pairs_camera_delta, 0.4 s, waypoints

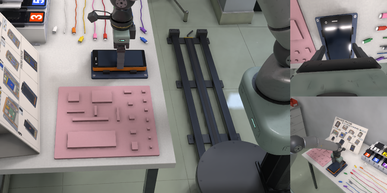R -83 -135 1332, -9 68 72, -9 -73 68, 90. Camera 918, 8 -69 -72

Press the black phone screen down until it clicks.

position x=+0 y=-2 z=-2 rotation rx=-0.1 ry=+0.3 rz=-0.3 grip=-40
